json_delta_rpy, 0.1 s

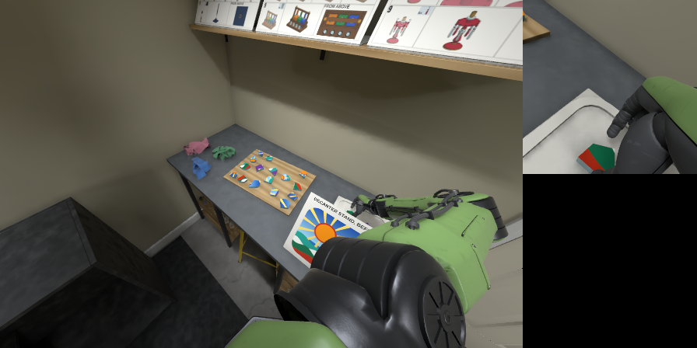R 195 -706 54, 16 15 -98, 47 -88 -5, 25, tips 15 19 124, 15 75 125, 6 43 74, -10 40 66. Base. Head -40 45. Camera 125 -73 788, 54 -44 -72, -64 -77 -1

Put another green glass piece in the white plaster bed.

{"arm": {"position": {"x": 1.7, "y": -1.8, "z": 3.7}, "rotation": {"roll": -0.8, "pitch": 0.9, "yaw": 5.0}, "grip": 0.21, "thumb": {"thumb_x": 0.1, "thumb_y": 1.5, "thumb_z": 0.0}, "index": {"index_x": 0.0, "index_y": -1.8, "index_z": 0.0}}}
